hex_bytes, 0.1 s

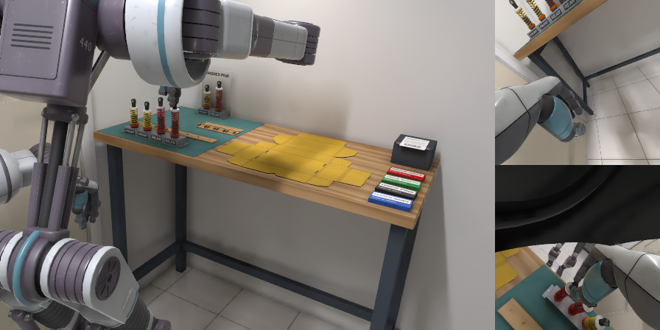R -224 329 1390, 1 100 0, -26 1 -97, 2, tips 22 41 153, 24 72 155, 9 54 93. L -443 645 1131, 0 100 0, -19 0 -98, 20, tips 22 -38 153, 30 -78 154, 6 -78 154. Base. Camera 1333, 2 36 93, 100 -6 0

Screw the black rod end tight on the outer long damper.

800800800800803A95FFD800800800800800800800800800800800800800800800D49800800800800800800800800800800800800
